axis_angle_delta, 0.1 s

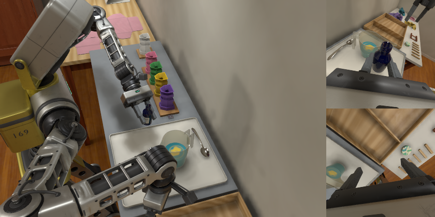R 220 -470 1052, 0 0 -100, -74 -67 0, 110. L 346 -123 1022, 6 -88 -47, -99 -12 10, 37. Base. Camera 45 -815 1806, 33 63 -70, 89 -46 1

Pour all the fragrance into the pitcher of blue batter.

right position: 0.0 0.0 0.0
left position: 0.2 1.8 -3.5; rotation: -0.20 -0.83 -0.52 4.8; gripper: 2.7
base: 0.0 0.0 0.0
